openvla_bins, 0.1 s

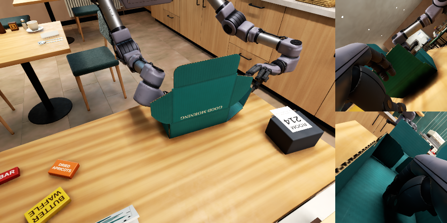R 85 14 820, 35 66 66, 88 -47 0, 0, tips 15 49 122, 21 53 126, 5 45 122, -12 43 56, -28 40 51. L 350 -111 866, -58 81 8, 65 40 65, 51, tips 15 -14 125, 23 -80 125, 5 -79 125, -11 -40 66, -27 -38 60. Base. Camera 567, -4 -75 -66

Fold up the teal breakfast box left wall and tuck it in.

128 128 128 128 128 128 0 128 128 128 128 128 128 128 128 128 128 128 128 128 128 128 117 128 123 131 129 129 147 128 128 128 128 128 128 128 128 128 128 128 128 128 128 128 128 128 128
